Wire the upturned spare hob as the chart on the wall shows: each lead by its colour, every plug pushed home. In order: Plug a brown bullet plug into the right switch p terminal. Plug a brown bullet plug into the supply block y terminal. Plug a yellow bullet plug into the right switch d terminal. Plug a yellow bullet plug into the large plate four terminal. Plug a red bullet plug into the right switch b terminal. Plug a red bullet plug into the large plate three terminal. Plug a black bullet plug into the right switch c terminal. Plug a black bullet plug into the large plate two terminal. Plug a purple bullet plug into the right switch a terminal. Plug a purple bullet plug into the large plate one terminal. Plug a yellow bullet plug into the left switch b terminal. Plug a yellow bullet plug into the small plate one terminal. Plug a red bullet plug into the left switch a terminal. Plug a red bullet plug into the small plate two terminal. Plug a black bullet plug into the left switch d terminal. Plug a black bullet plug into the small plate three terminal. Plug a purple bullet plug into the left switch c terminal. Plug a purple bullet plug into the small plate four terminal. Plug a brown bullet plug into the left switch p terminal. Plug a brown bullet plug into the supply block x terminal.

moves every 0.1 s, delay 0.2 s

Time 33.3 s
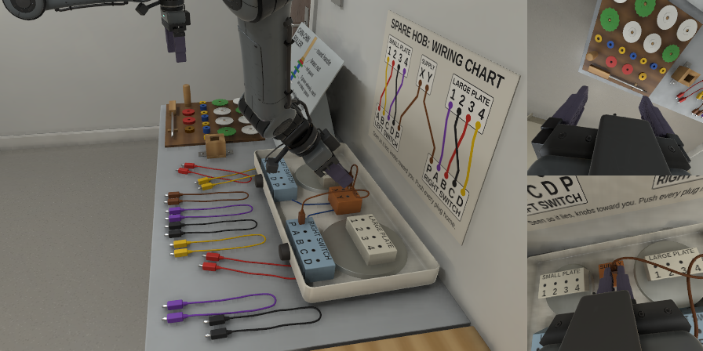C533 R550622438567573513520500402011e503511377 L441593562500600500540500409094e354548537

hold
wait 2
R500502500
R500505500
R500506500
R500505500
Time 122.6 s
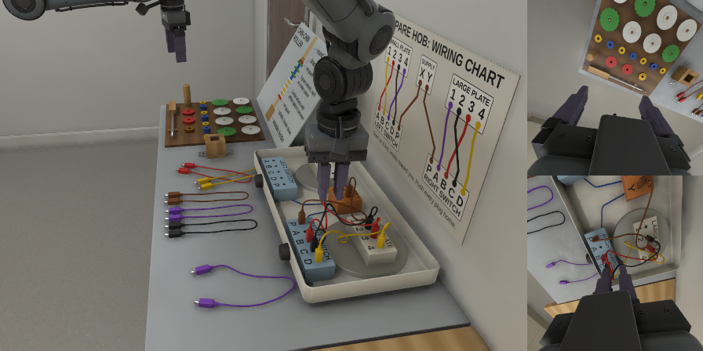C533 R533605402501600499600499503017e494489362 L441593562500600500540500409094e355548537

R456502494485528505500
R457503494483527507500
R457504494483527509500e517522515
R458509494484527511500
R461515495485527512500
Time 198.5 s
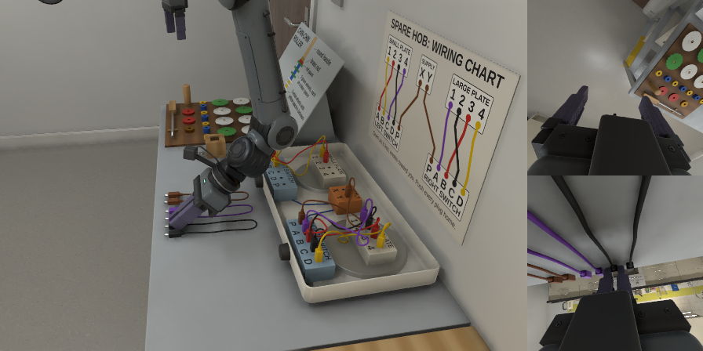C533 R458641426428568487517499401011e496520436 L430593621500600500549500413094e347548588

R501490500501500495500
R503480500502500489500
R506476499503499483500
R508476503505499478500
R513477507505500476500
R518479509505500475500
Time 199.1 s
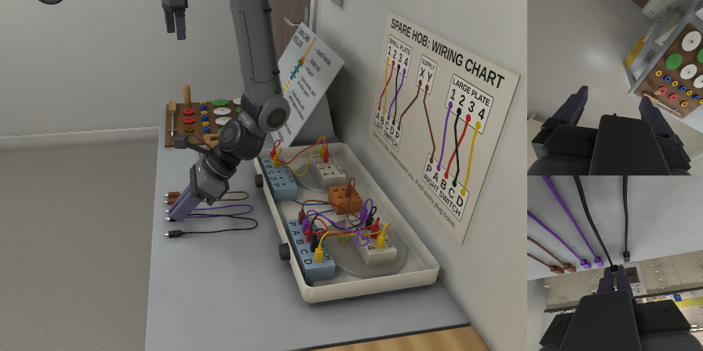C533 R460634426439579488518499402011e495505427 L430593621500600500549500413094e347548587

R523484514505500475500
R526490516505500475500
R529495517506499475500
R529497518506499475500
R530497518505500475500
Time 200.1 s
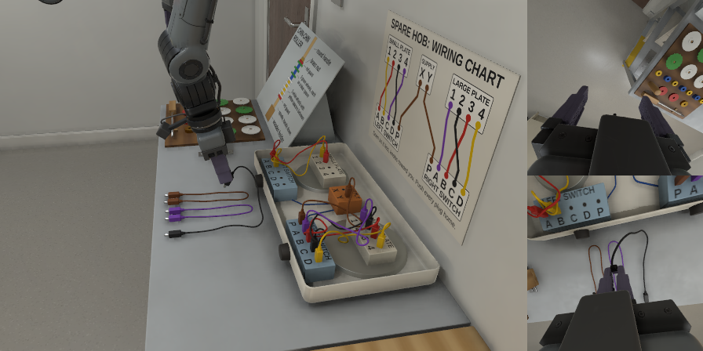C533 R487622442528596506519500402011e492486420 L430593621500600500549500413094e347548588

R529498517504499477500
R530500518503500481500
R530503517502500489500
R528506514
R523508509
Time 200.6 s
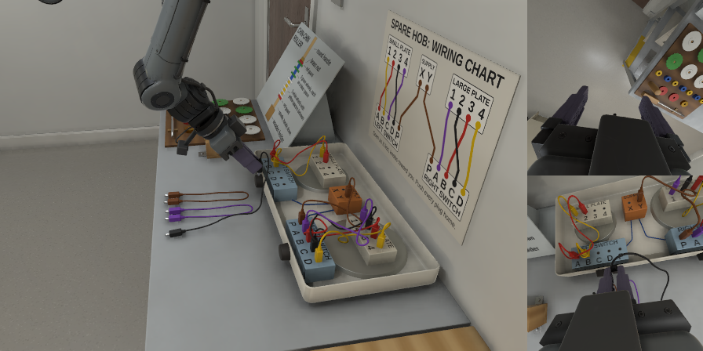C533 R503620451565575513520500402011e487503421 L430593621500600500549500413094e347548588

R516508505e507502504
R508505502
R503501501
hold
hold
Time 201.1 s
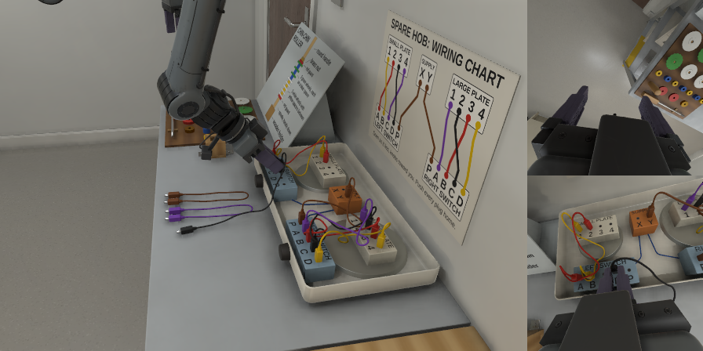C533 R514624456567573514520500402011e489506423 L430593621500600500549500413094e347549588

hold
hold
hold
hold
hold
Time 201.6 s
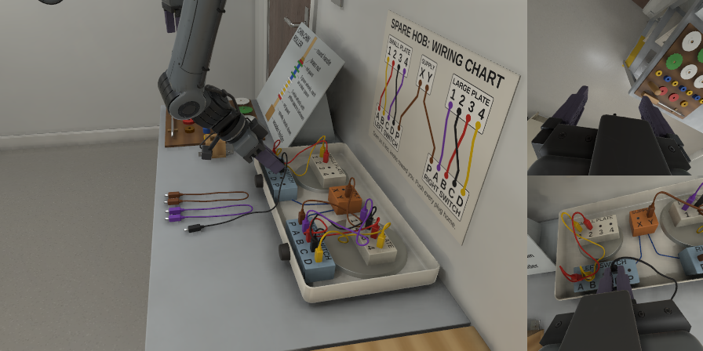C533 R514624456567573514520500402011e489506423 L430593621500600500549500413094e347549588

hold
hold
hold
hold
hold
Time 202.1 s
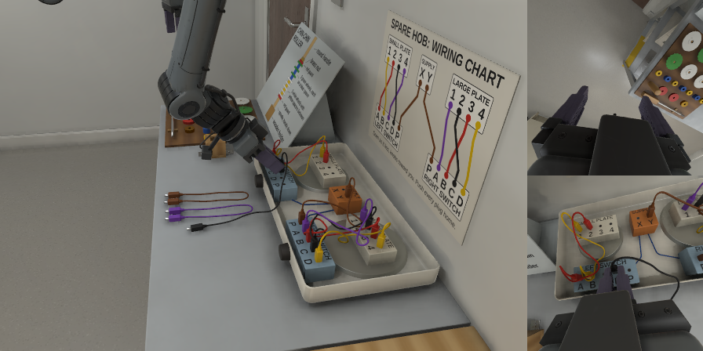C533 R514624456567573514520500402011e489506423 L430593621500600500549500413094e347549588

R500502500
R501504500
R501505500
R500504500
R500504500
R500505500
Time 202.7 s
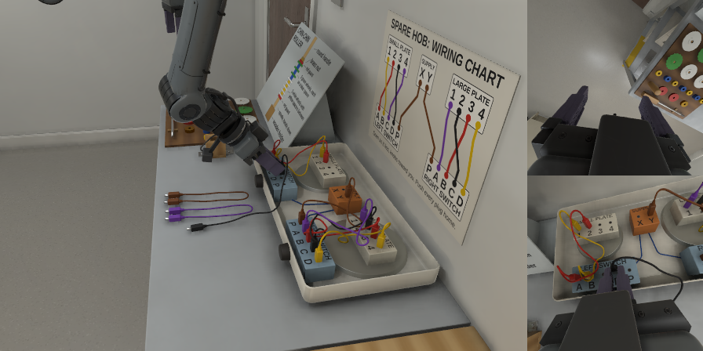C533 R514625456567573514520500402011e489507424 L430593621500600500549500413094e347549588

R500506500
R500507500
R500508500
R500509500
R500508500
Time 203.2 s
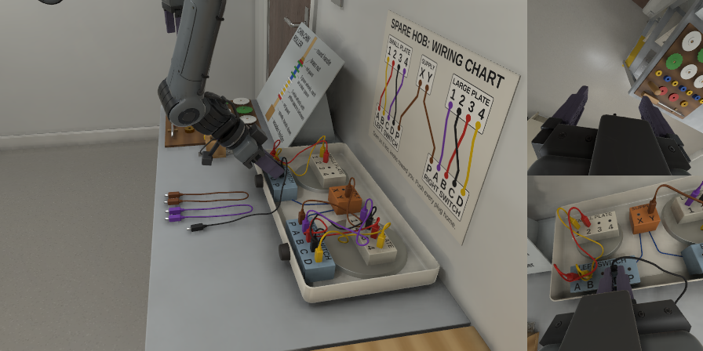C533 R514627456568572514520501402011e488509424 L430593621500600500549500413094e347548588

hold
hold
R500503500
R500502500499500501510
R500501500499500501506
hold
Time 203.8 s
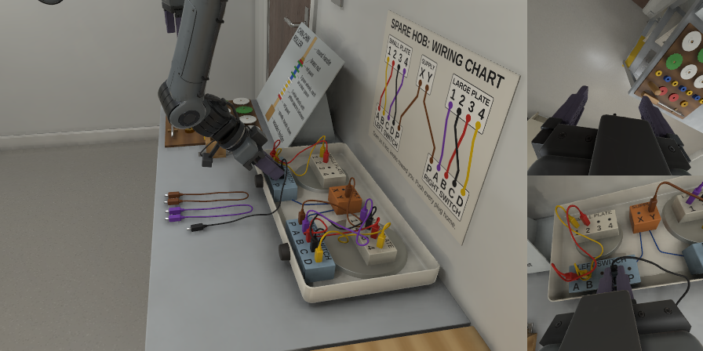C533 R514628456568572514520500402011e488510424 L430593621500600500549500413094e347549588

hold
hold
hold
hold
hold
R494492499
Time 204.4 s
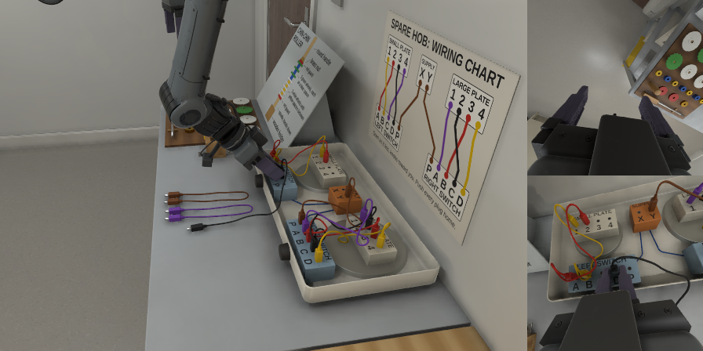C533 R514628456567573514520500402017e488509424 L430593621500600500549500413094e347549588

R487483497500500502500
R480481491498500512500
R475484487496500522500
R473486483495499527500
R470490479494499530500
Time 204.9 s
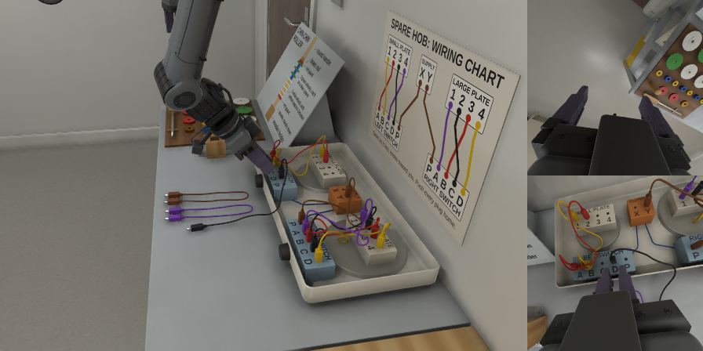C533 R507622453557581512520500402017e490501422 L430593621500600500549500413094e347549588

R470493475494500531500
R471495473494500532500
R471496472493500532500
R471498471493500532500
R472504471493500532500
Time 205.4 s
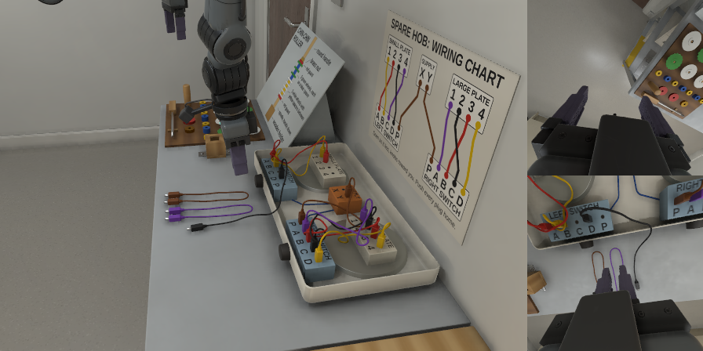C533 R491617441505600502521501402017e493475420 L430593621500600500549500413094e347549588

R475510473493500531500
R479517480493501531500
R483523486493501531500
R489526494494500528500
R494525499495500523500
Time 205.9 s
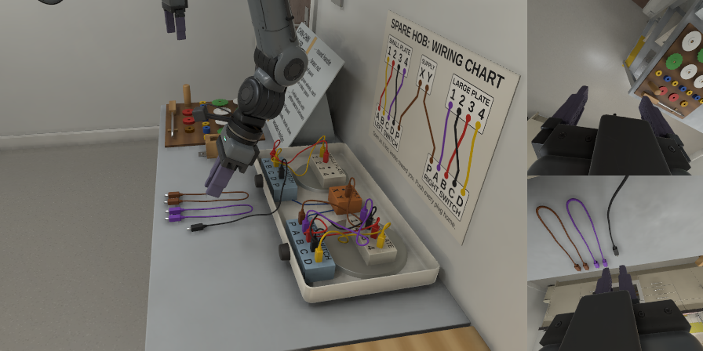C533 R478622427450586490520500402017e495487422 L430593621500600500549500413094e347549588

R497521502497500513500
R499517502
R500510499499500501500
hold
hold
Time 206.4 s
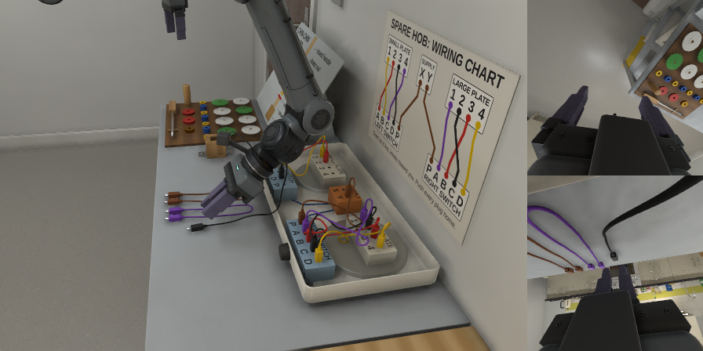C533 R475633426428568486520500402017e498517435 L430593621500600500549500413094e347549588

hold
R495505499500495500500
R490511498500491500500
R488513498500493500500e500508506
R491513498
R495510498499499500500
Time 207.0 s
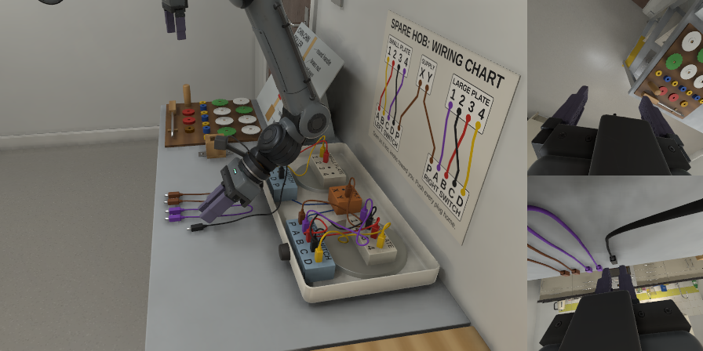C533 R474635426429568482525500403017e498520437 L430593621500600500549500413094e347549588

R496508499500499500500
R498504500
hold
R500500500
R500500499500500500483
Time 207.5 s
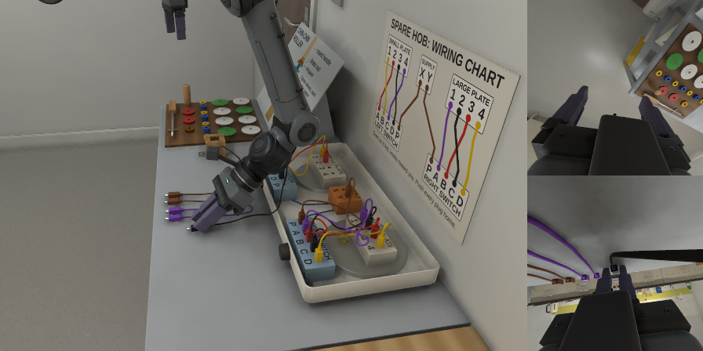C533 R470641425430568478530500405017e497523439 L430593621500600500549500413094e347548588

hold
hold
hold
hold
hold
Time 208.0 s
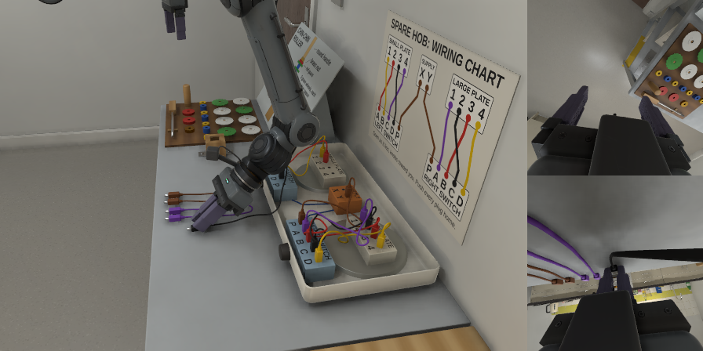C533 R470641425430568478530500405011e497523439 L430593621500600500549500413094e347548587

R500488501500501500500
R500475501500502500500
R500464500500504499500
R500458502501506496500
R504455502503508489500
R509455503504508482500
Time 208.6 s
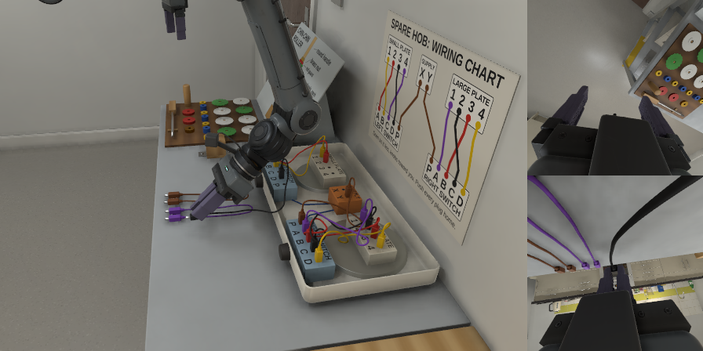C533 R470631425430569480527500404011e498513432 L430593621500600500549500413094e347548587

R519457508505508478500
R529462513505507476500
R539469514505503476500
R546476516505499476500e488456499
R551481517504497476500
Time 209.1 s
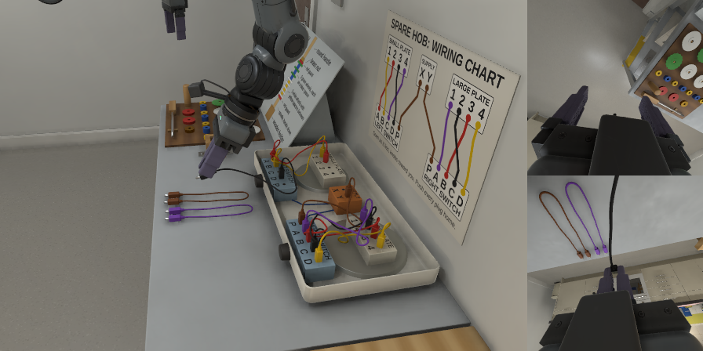C533 R478608428455589493514499401011e494473421 L430593621500600500549500413094e347548587

R553483517504496475500
R551486517505494476500
R548489517505491478500
R542494517505487481500
R536499516506483483500
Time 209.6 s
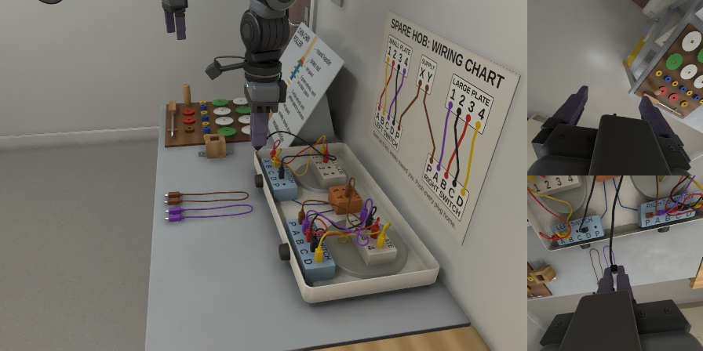C533 R505597438499600500520500402011e489455421 L430593621500600500549500413094e347548587

R533504517506481485500
R531507518507481486500
R529510520508480486500
R527512519509480486500
R525514520510481488500
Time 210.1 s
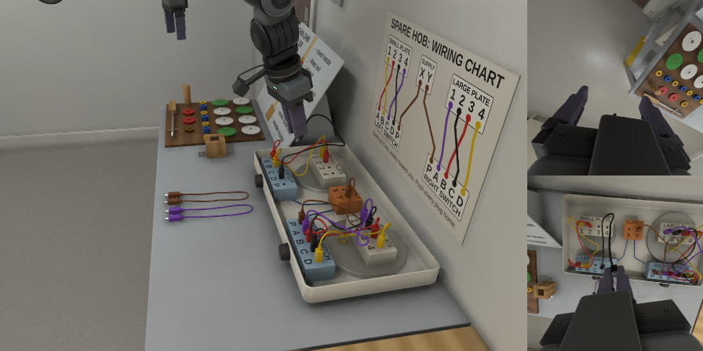C533 R525597447527595516549501413011e489459420 L430593621500600500549500413094e347548587

R524515520511481489500
R522516520511481489500
R519518519511481490500
R516523518510483493500
R513528516507486496500
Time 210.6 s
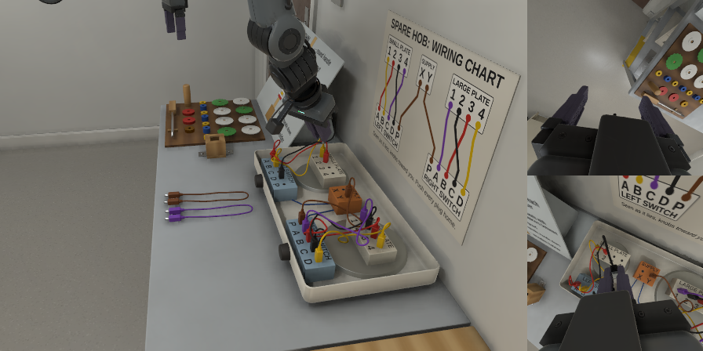C533 R538604457536583543576501435011e493475420 L430593621500600500549500413094e347548588

R508530513504492498500
R503529509501497499500
R500523505
R500517502
R500509501
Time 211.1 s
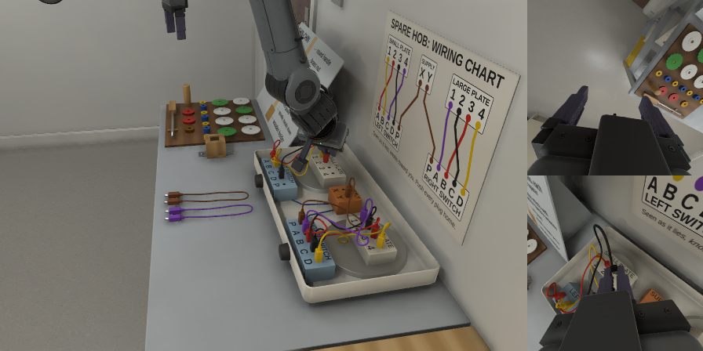C533 R544619467530572562590501456011e497496425 L430593621500600500549500413094e347548588

hold
hold
hold
hold
R500501499
R500502499
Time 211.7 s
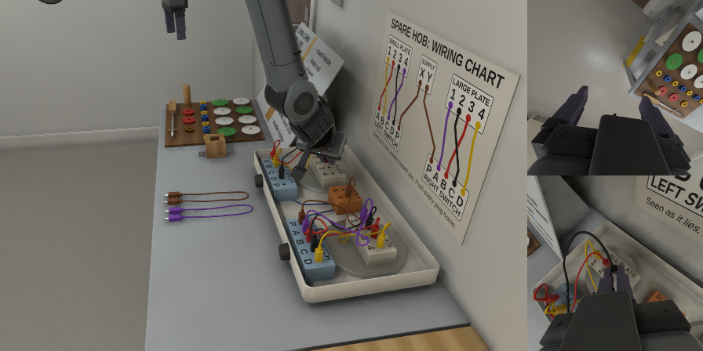C533 R544624467531572562590500456011e497501426 L430593621500600500549500413094e347548587

R500504499
R500505500
R501505500
R501505500
R500505500
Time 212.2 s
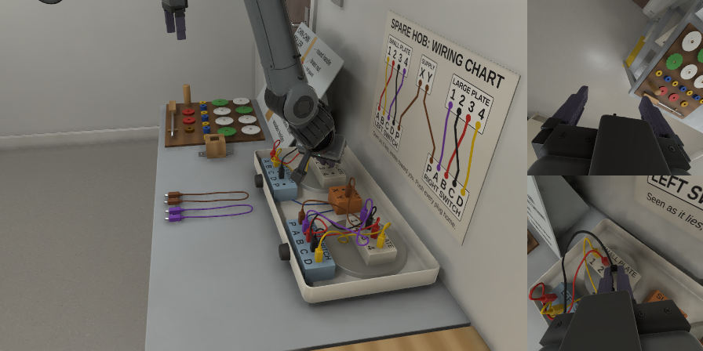C533 R545626467530572562590500456011e497502427 L430593621500600500549500413094e347548587

R500506500
R500508500
R500509500
R500509500
hold
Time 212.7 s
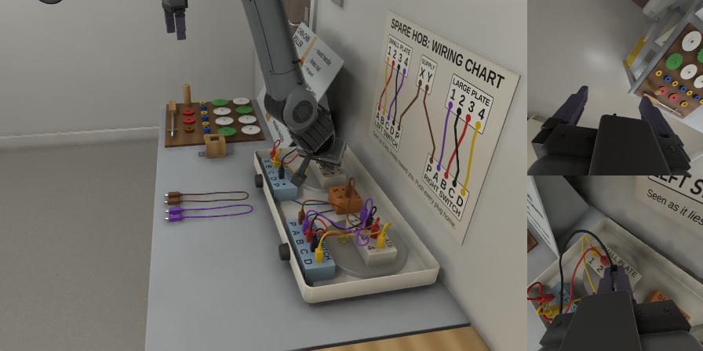C533 R544627467530571563590501456011e496504427 L430593621500600500549500413094e347548587

hold
R500503500
R500502500498501501510
R500502500499501501506
hold
R500502500499500500500
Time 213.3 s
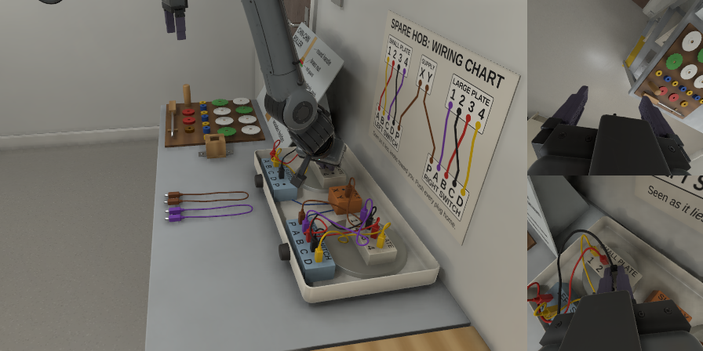C533 R544628467530572562590501456011e497505427 L430593621500600500549500413094e347548587

hold
hold
hold
hold
R497490494
R494479487
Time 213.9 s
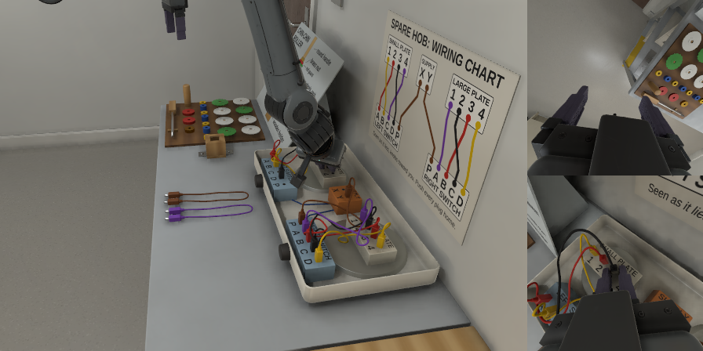C533 R544629467530573562590500456017e497505428 L430593621500600500549500413094e347548587

R492468480496502502500
R490461479492506505500
R489453479486510509500
R483452480480514514500
R465465483477515517500
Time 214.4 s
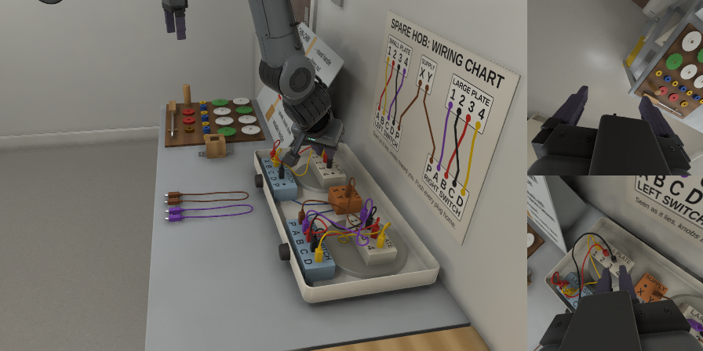C533 R540613458530579553586501449017e495488422 L430593621500600500549500413094e347548587

R446483486477516519500e489463499
R436497488479516520500e493484499
R434504489480516521500
R433508490481516523500
R432509491483516524500
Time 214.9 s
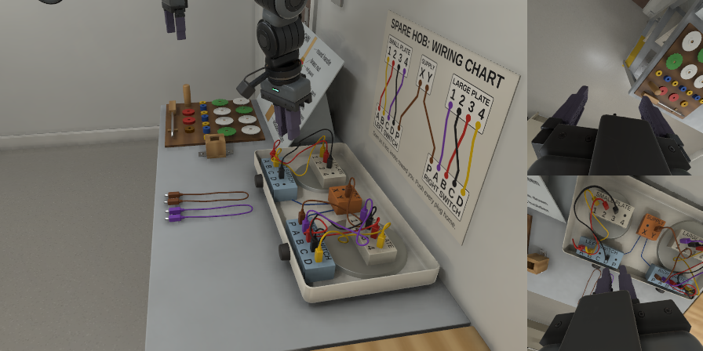C533 R515600450509599509567501426017e490462420 L430593621500600500549500413094e347548587

R433511491484516525500
R435516491485516526500
R443527492487516527500
R452537493489516527500
R463542495491515525500
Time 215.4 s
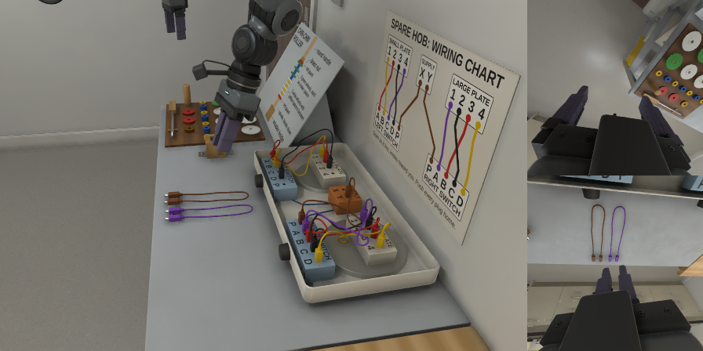C533 R479607444462591483542500409017e495476421 L430593621500600500549500413094e347548588

R474541496493513521500
R482536498496508514500
R486530498499504506500
R490524497500501502500
R494517498
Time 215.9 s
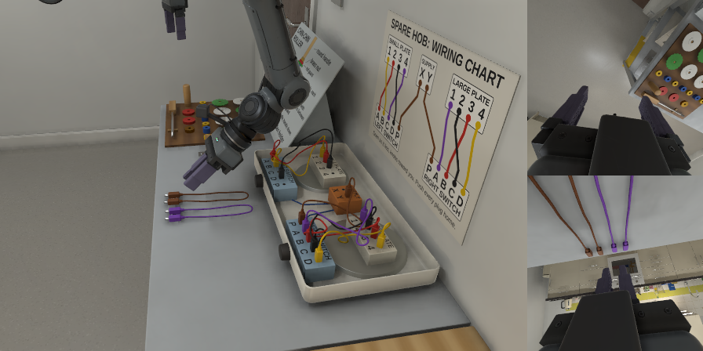C533 R463628442429569485521500402017e497509430 L430593621500600500549500413094e347548588

R497509500
R499503499
hold
hold
hold
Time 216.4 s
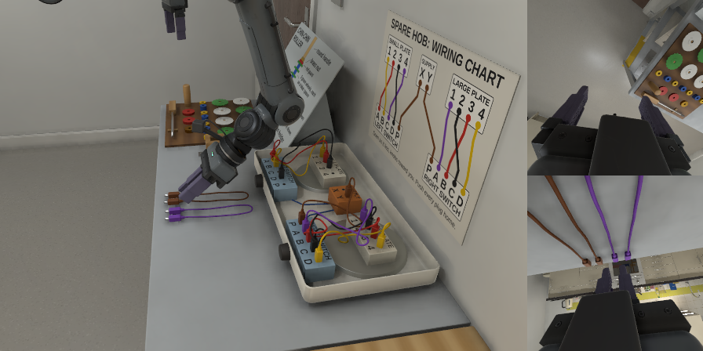C533 R461634441428568485520500402017e496517433 L430593621500600500549500413094e347548588

hold
R495505498500501499500
R490510497499502499500
R488513497499502500500
R491513498
R494510498
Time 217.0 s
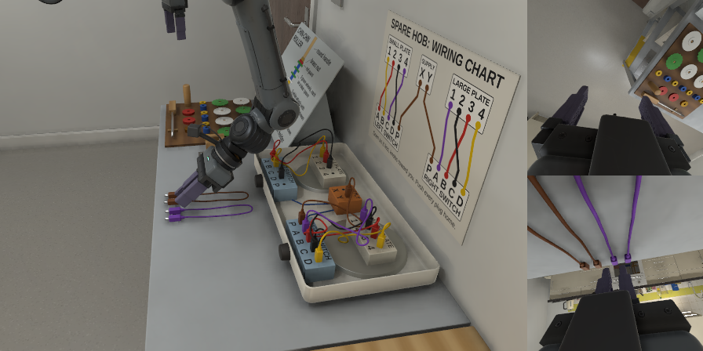C533 R458637440428568486518499402017e495518433 L430593621500600500549500413094e347548587

R496508499
hold
hold
R501500500500500500483
hold
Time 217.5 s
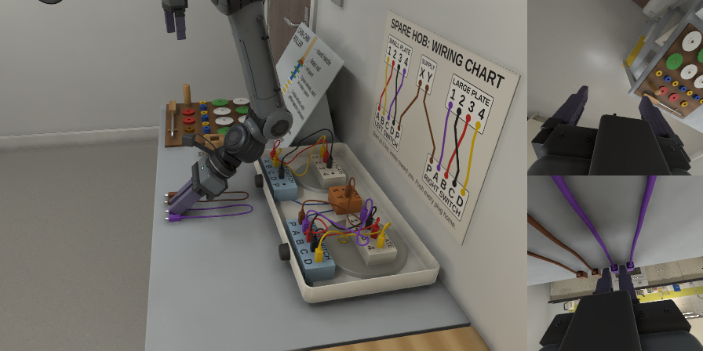C533 R456641439428568487518499402017e494522435 L430593621500600500549500413094e347548588

hold
hold
hold
hold
R501491500501500495500
R503481500502500490500
